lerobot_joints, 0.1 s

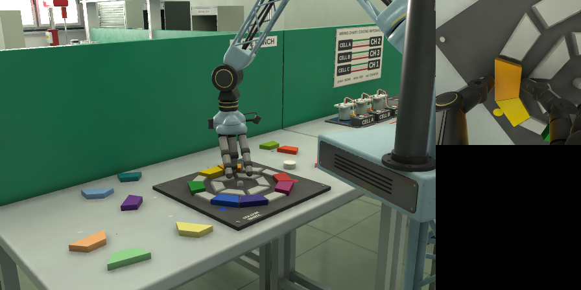R joints -5 44 24 111 -32 33 -118, 625 248 27, 0 -1 -100, -98 19 0, 41, tips 0 -35 177, 30 125 157, 0 30 178, -30 125 157. Torso joints 581. Base. Camera -628 779 496, 89 -35 -29, -37 -93 -3
{"j1.pos": -5.1, "j2.pos": 43.5, "j3.pos": 23.9, "j4.pos": 110.7, "j5.pos": -32.3, "j6.pos": 32.6, "j7.pos": -118.2, "grip.pos": 27, "thumb_x.pos": 0.0, "thumb_y.pos": -34.7, "thumb_z.pos": 177.1, "index_x.pos": 30.3, "index_y.pos": 124.9, "index_z.pos": 156.7, "middle_x.pos": 0.0, "middle_y.pos": 29.6, "middle_z.pos": 178.4, "ring_x.pos": -30.3, "ring_y.pos": 124.9, "ring_z.pos": 156.7, "t1.pos": 580.7, "forward.pos": 0.0, "left.pos": 0.0, "turn_left.pos": 0.0}

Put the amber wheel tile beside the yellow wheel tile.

{"j1.pos": -4.8, "j2.pos": 43.0, "j3.pos": 24.3, "j4.pos": 110.7, "j5.pos": -32.0, "j6.pos": 33.2, "j7.pos": -118.4, "grip.pos": 35, "thumb_x.pos": 0.0, "thumb_y.pos": -41.8, "thumb_z.pos": 176.6, "index_x.pos": 30.3, "index_y.pos": 125.6, "index_z.pos": 156.7, "middle_x.pos": 0.0, "middle_y.pos": 37.1, "middle_z.pos": 178.4, "ring_x.pos": -30.3, "ring_y.pos": 125.6, "ring_z.pos": 156.7, "t1.pos": 580.8, "forward.pos": 0.0, "left.pos": 0.0, "turn_left.pos": 0.0}
